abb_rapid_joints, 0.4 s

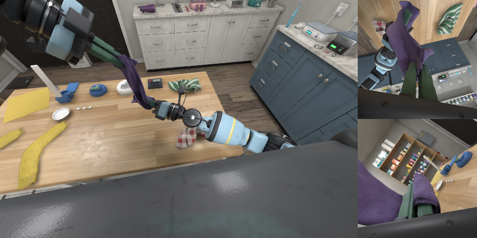R joints 55 25 -62 103 -74 -2 -15, 504 73 1027, 49 86 16, 65 -24 -72, 4. L joints 102 41 -57 105 102 -80 -46, 484 93 1198, 16 -63 -76, 90 -23 38, 6. Torso joints 471. Base. Head -10 55. Camera 141 -12 1379, 57 -10 -82, -17 -99 0
T_ROB_R: MoveAbsJ [55.4,24.8,-62.3,102.6,-74.3,-2.2,-14.9], vmax, fine, tool0;
T_ROB_R: g_MoveTo 4.0;
T_ROB_L: MoveAbsJ [102.4,40.8,-56.7,105.1,101.6,-79.6,-45.8], vmax, fine, tool0;
T_ROB_L: g_MoveTo 5.8;
Set_torso [470.8];
Set_base [0.0,0.0,0.0];
Set_head [-9.9,54.9];

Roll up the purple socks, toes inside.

T_ROB_R: MoveAbsJ [52.3,23.3,-58.6,102.1,-88.5,0.8,-26.1], vmax, fine, tool0;
T_ROB_R: g_MoveTo 0.0;
T_ROB_L: MoveAbsJ [102.0,40.4,-57.3,104.7,101.5,-80.2,-46.5], vmax, fine, tool0;
T_ROB_L: g_MoveTo 7.1;
Set_torso [471.7];
Set_base [0.0,-0.1,0.0];
